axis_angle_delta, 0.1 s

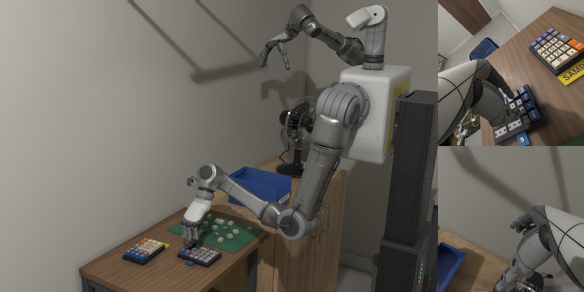R 536 -256 1382, 0 0 -100, 100 -6 0, 104, tips 9 -10 133, 25 112 135, 7 113 135, -11 113 131. L 498 380 858, 1 -11 -99, 4 -99 11, 11, tips 15 -31 134, 16 -70 135, 7 -47 80, -11 -43 71. Base. Camera -365 1536 1647, 52 -80 -30, -83 -55 1

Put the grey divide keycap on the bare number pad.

right position: -0.1 0.0 0.0; thumb: 0.0 0.0 0.0; index: 0.0 0.0 0.0; middle: 0.0 0.0 0.0; ring: 0.0 0.0 0.0
left position: 0.0 -4.2 0.4; rotation: 0.17 0.01 -0.99 9.1; gripper: 1.1; thumb: 0.0 0.0 0.0; index: 0.0 0.0 0.0; middle: 0.0 0.0 0.0; ring: 0.0 0.0 0.0
base: 0.0 0.0 0.0
